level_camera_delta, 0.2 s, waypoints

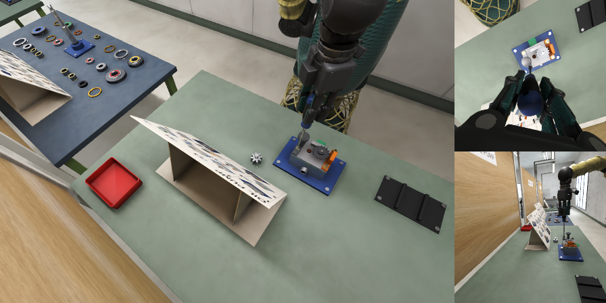R 170 398 352, -1 100 0, 20 0 -98, 31. Base. Camera 674, -7 85 52, 100 8 0

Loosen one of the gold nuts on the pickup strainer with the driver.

R500500501501444499469 B500500500
